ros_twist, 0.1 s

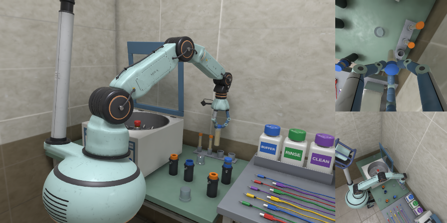R 595 -165 924, 2 0 -100, 98 -17 2, 28, tips 0 -20 146, 20 12 146, -20 12 146. Base. Camera -601 -596 1296, 82 52 -24, 54 -84 4

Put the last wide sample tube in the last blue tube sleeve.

twist: {linear: {x: -0.274, y: 0.034, z: 0.042}, angular: {x: 0.00, y: 0.00, z: 0.00}}
gripper: {position: 0.014}
thumb: {thumb_x: 0.000, thumb_y: 0.000, thumb_z: 0.000}
index: {index_x: 0.000, index_y: 0.000, index_z: 0.000}
middle: {middle_x: 0.000, middle_y: 0.000, middle_z: 0.000}
cmd_vel: {linear: {x: 0.000, y: 0.000}, angular: {z: 0.00}}
